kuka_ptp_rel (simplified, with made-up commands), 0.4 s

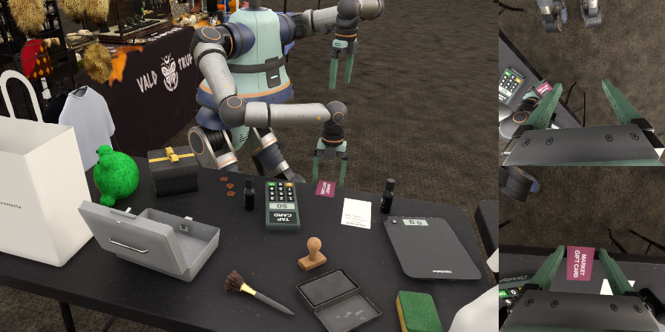R joints 60 26 -70 80 63 -90 112, 496 -144 7, 1 0 -100, 89 45 1, 69. L joints 108 22 -88 101 -72 95 -100, 385 47 259, 0 0 -100, 0 100 0, 80. Torso joints 252. Camera 1018 -1052 645, -60 63 -50, 72 69 0

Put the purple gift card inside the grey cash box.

R: PTP_REL {A1 -0.05, A2 0.02, A3 -0.03, A4 -0.02, A5 -0.02, A6 0.08, A7 -0.03}
R: GRIP(65.9)
